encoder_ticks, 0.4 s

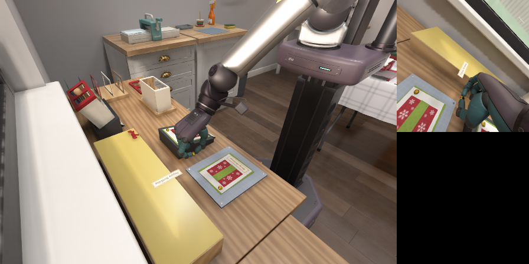R joints -27 66 -39 101 -48 -31 73, 601 -16 74, 1 0 -100, 100 -2 1, 2, tips 18 33 107, 19 56 108, 6 44 65, -10 43 57, -21 41 52. Torso joints 773. Base. Camera 855 337 486, -49 -63 -60, -79 62 0
1745,2798,1602,3199,1501,1698,2881,2,18,33,107,19,56,108,6,44,65,-10,43,57,-21,41,52,773,0,0,2048

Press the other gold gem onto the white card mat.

1687,2890,1605,3202,1650,1675,2830,0,18,35,104,20,52,106,6,44,65,-11,43,57,-21,41,52,773,0,0,2048
